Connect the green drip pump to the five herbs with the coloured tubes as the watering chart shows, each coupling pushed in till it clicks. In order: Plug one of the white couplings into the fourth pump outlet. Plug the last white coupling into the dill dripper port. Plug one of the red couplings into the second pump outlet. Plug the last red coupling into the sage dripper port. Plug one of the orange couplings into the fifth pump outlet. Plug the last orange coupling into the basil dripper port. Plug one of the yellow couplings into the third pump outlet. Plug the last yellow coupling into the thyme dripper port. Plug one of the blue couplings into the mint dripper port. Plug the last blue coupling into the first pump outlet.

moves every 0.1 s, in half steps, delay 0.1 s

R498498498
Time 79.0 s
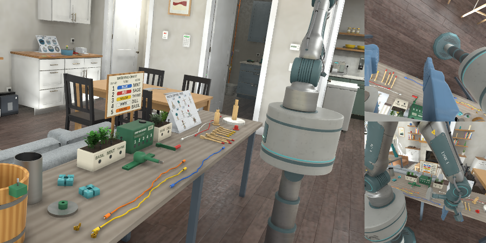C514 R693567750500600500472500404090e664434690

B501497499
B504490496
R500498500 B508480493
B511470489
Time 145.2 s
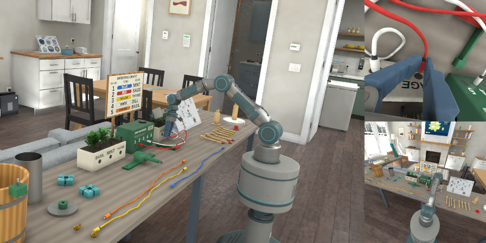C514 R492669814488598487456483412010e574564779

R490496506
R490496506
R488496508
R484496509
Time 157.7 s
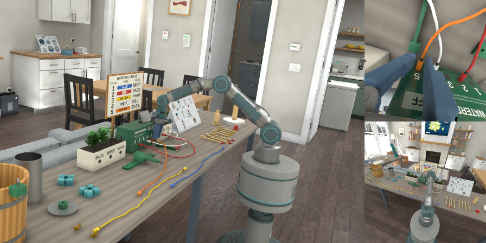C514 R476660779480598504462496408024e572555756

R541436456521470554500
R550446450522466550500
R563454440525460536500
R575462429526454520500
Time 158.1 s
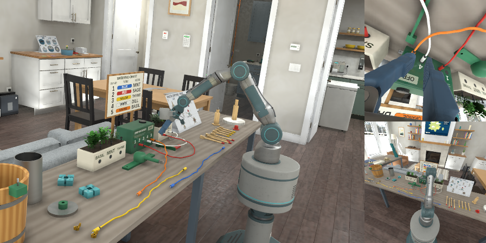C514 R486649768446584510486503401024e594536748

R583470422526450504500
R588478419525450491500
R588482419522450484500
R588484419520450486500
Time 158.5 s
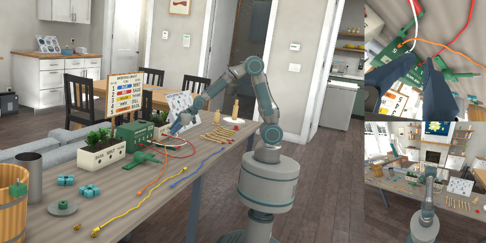C514 R503644752445583505522521405024e610527742

R583480420517454496500
R573480430514462501500
R557482447507476504500
R534488467503488503500
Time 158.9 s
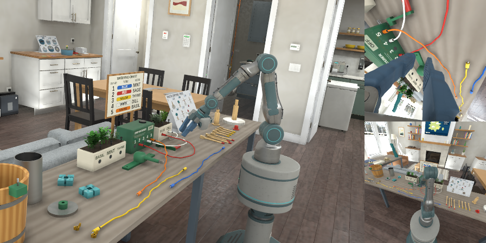C514 R518640738444583500546531417024e624523739

R514494483500496500500
hold
hold
hold
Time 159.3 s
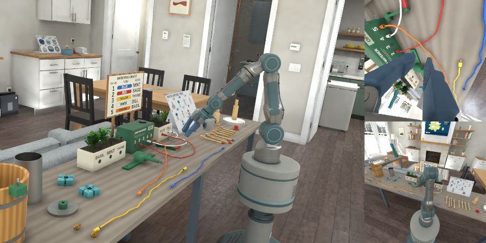C514 R519640736444583499548531418024e626523738

hold
hold
R502496500 B500504500
B500511500
B500519500
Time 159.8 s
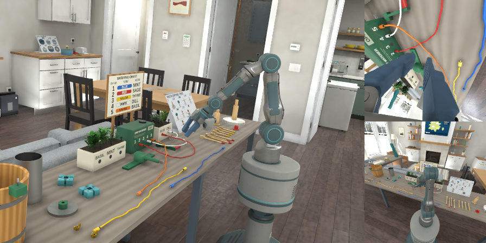C514 R519640735444583498548531418024e625523737

B500526500
B500534500
B499541500
B499548500
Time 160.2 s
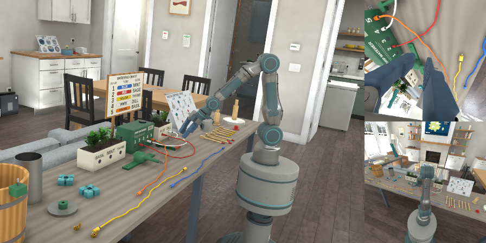C514 R513640725444583498548531418024e619523725

R502498498 B499554501
B499559501
B499564500
B499568500
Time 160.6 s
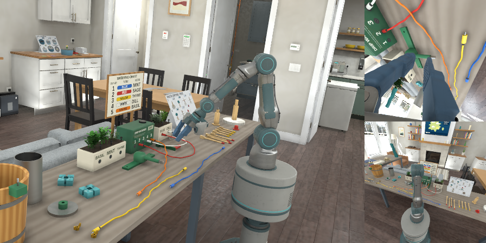C514 R503640704444583498548531418024e608523704

B499571501
B499573501
B500574500
B500575500
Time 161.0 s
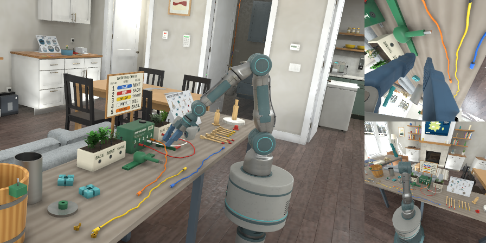C514 R489640677444583498548531418024e594523677

B499575501
B499574501
B499571500
B499568500
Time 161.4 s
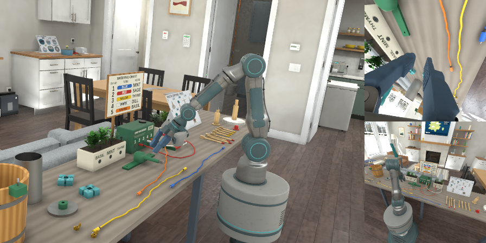C514 R474640650444583498548531418024e579523650

B499565501
B499560501
B499555500
B499549500
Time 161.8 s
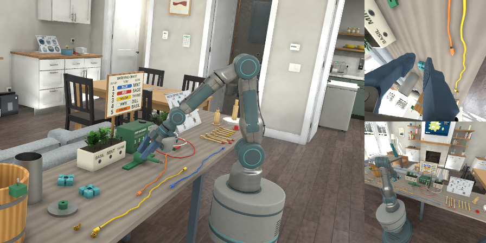C514 R462640626444583498548531418024e568523627

B500543500
B500536500
B500528500
B499520501
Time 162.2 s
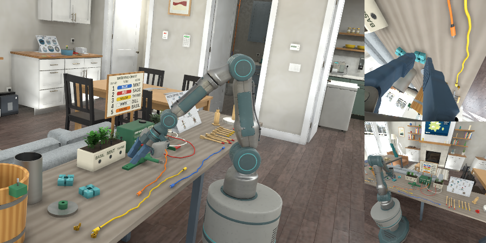C514 R454640611444583498548531418024e560523613

B500513500
hold
hold
hold
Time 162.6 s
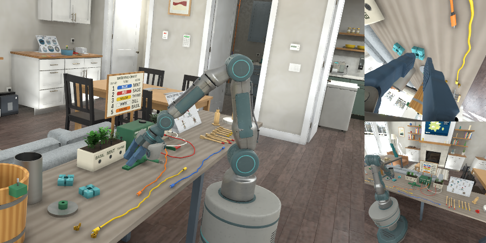C514 R452640607444583498548531418024e559523611

hold
hold
hold
R504498501
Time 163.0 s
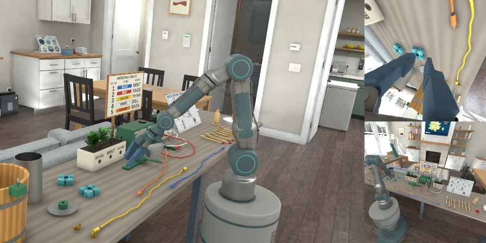C514 R452640607444583498548531418024e559523611

R507506504504496493500
R512518509508488483500
R519528517513480470500
R524534520515472460500
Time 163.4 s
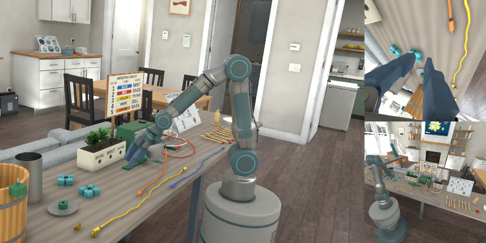C514 R454643609454589499558529424024e555524611

R526534522513466452500
R528536523509462449500
R530534523504458448500
R530532521497458448500
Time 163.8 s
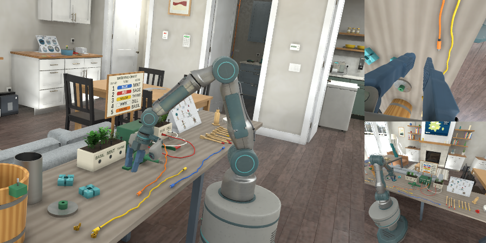C514 R459651613488599497583508445024e541528613

R529534517491462449500
R526534512488468454500
R521532507489478469500
R516528502494486482500
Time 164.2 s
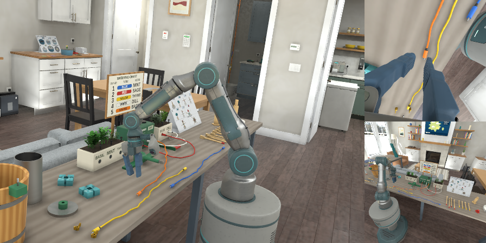C514 R464658616521597489592477467024e525536616

R513516499498494491500
R504504499
hold
hold
R506514499500500502493
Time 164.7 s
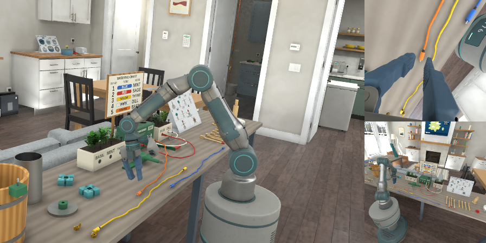C514 R465661616525596489591473470024e522538616

R511530496
R513538497
R511536496500502500500
R511538496
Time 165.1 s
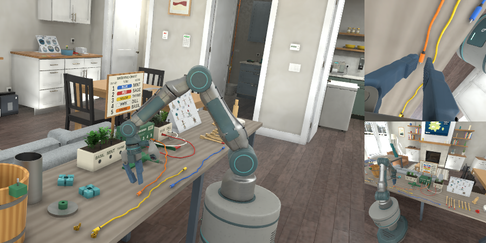C514 R467667615524596489592473470017e519540616

R512536494
R511530496
R509524498
R509520498
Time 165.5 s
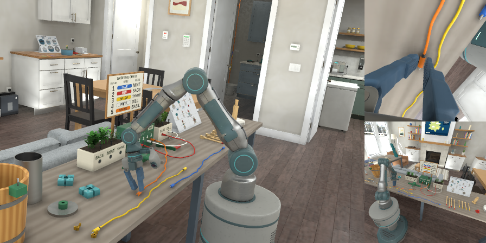C514 R468675614525596489591473469017e516542616

R506516499
R506510499
R504506501
hold
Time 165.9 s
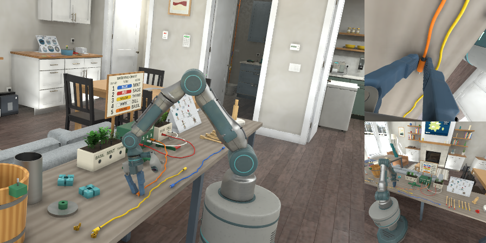C514 R469678614524596489591473469017e515543616

hold
R502500500500500500483
hold
hold
hold
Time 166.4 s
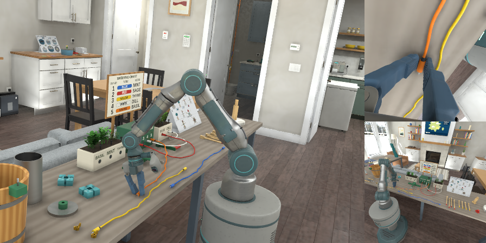C514 R469678614525596489591473469012e515544616

hold
hold
R502490502
R499470504500502502500
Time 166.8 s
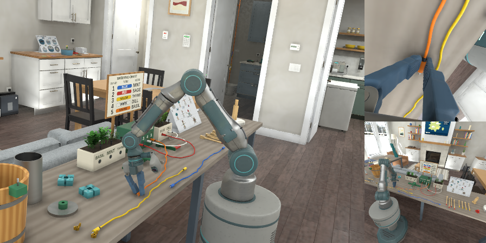C514 R469678614525596489591473469010e515543616

R490448510504510511500
R477432521510522527500
R466432531515532542500
R461440538517538553500
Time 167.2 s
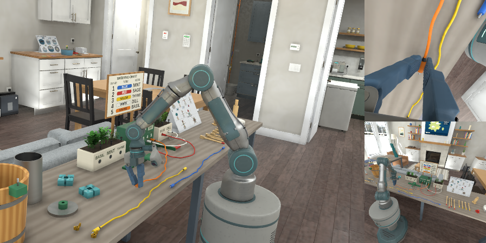C514 R465666618506600493589491455010e528535616

R456450541514540556500
R452456542508542557500
R446460547500546553500
R443464555493550548500
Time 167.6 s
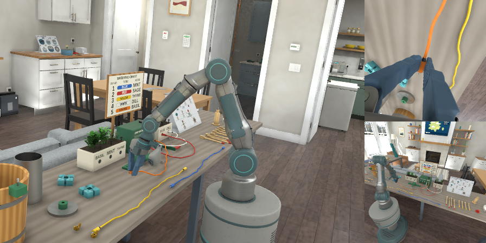C514 R455657627467594504567526430010e541528616

R439470560487554538500
R438476566481556529500
R435486570477558520500
R434496573475560511500
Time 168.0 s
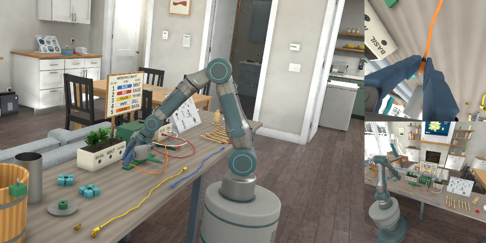C514 R441652640451586509528526408010e539529620

R441510573474558498500
R447522570473556484500
R457534564474552470500
R465540558476548460500
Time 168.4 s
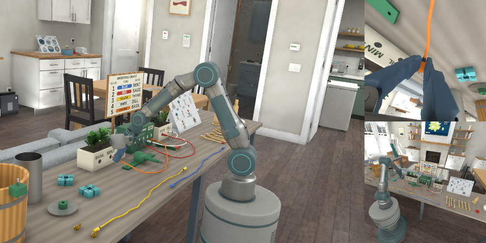C514 R430656655464593509489506401010e525538627

R466544550479544456500
R462546549482542459500
R460542542488534471500
R462530533495522487500
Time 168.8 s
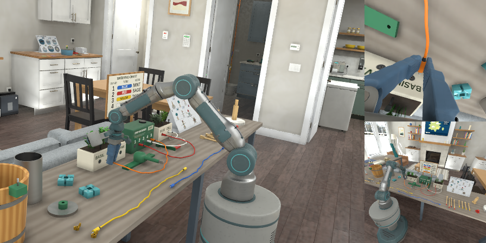C514 R422666665494600502461500408010e505557636

R473516521498512498500
R488504510
hold
hold
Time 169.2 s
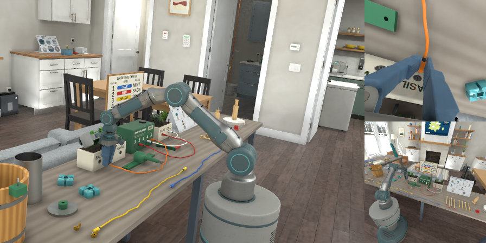C514 R418669668496600502456500410010e501562638

hold
hold
R497500503500504498500
R492502507500506498500
R488502506
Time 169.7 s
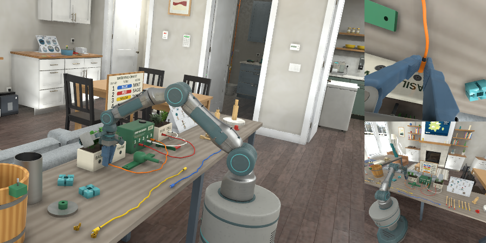C514 R417669668496600502455500411010e500564638

R488498506
R490496506
R490496506
R490496506
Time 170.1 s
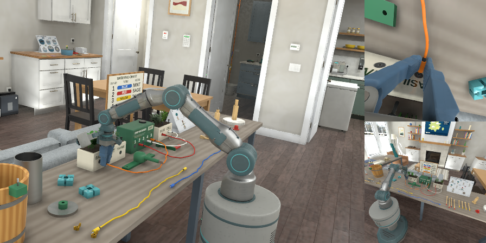C514 R415669669497600502454500411010e499566639

R488496510
R486496509
R481496510
hold
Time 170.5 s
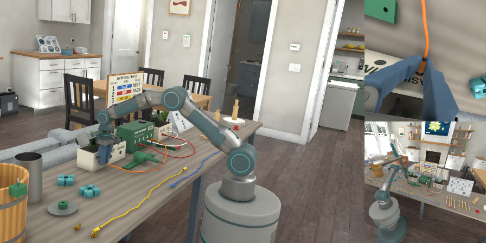C514 R414669670498600502454500411010e497569640

hold
R498498502
R504498499
R506498499
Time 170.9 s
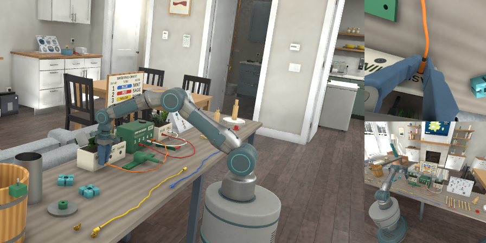C514 R413669670497600502454500411010e497568639

hold
hold
R506498499500500500514
hold
hold
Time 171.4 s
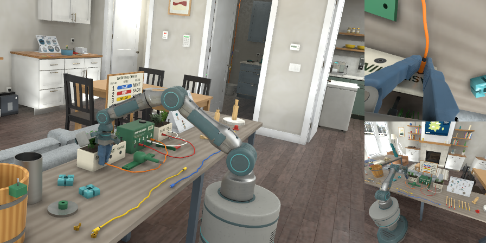C514 R413669670496600502454500411010e498567639

R504498499
R504494499
R511478498
R521456497500502502500
